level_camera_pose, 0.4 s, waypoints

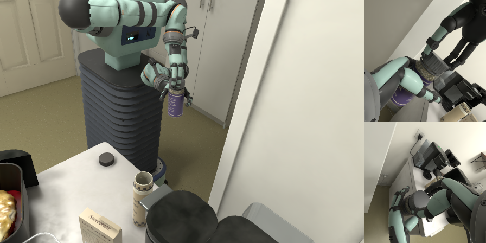R 32 425 789, 6 100 -3, 7 -3 -100, 42, tips 17 11 105, 16 67 105, 2 64 105. L 36 479 760, -5 0 -100, -100 0 5, 74, tips 13 5 105, 18 -84 105, 3 -79 106. Camera 1526, 7 59 80, 99 -12 0
R508606447506600497507497400042t500500500i500500500m500500500 L509620440495500400400500505074t500500500i500500500m500500500

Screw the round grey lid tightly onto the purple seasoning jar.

R504608427505600498530497405028t498522496i500484497m501494499 L510620447473500404404500527074i500502500m500497500
